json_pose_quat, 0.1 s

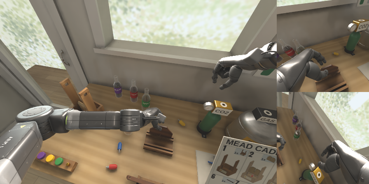R 373 -341 361, 0 0 -100, 99 17 0, 11, tips 15 29 124, 15 65 126, 6 44 74, -10 40 66, -22 39 60. L 338 -139 143, -18 -46 -87, -94 35 1, 23, tips 15 -28 125, 24 -66 126, 6 -66 125, -10 -41 65, -21 -40 59. Base. Head -5 46. Camera 72 -10 656, 69 -6 -72, -9 -100 0
{"right": {"position": [0.373, -0.341, 0.361], "rotation": [0.001, 0.643, 0.765, 0.001], "gripper": 0.011, "thumb": [0.015, 0.029, 0.124], "index": [0.015, 0.065, 0.126], "middle": [0.006, 0.044, 0.074], "ring": [-0.010, 0.040, 0.066], "little": [-0.022, 0.039, 0.060]}, "left": {"position": [0.338, -0.139, 0.143], "rotation": [0.213, 0.550, -0.795, 0.144], "gripper": 0.023, "thumb": [0.015, -0.028, 0.125], "index": [0.024, -0.066, 0.126], "middle": [0.006, -0.066, 0.125], "ring": [-0.010, -0.041, 0.065], "little": [-0.021, -0.040, 0.059]}, "base": [0.000, 0.000, 0.000], "head": [-0.089, 0.802]}

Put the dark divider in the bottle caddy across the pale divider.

{"right": {"gripper": 0.010, "index": [0.015, 0.065, 0.125], "little": [-0.021, 0.039, 0.060]}, "left": {"position": [0.339, -0.140, 0.125], "rotation": [0.215, 0.549, -0.795, 0.144], "gripper": 0.018, "thumb": [0.015, -0.030, 0.124], "index": [0.024, -0.064, 0.126], "middle": [0.006, -0.064, 0.125]}}
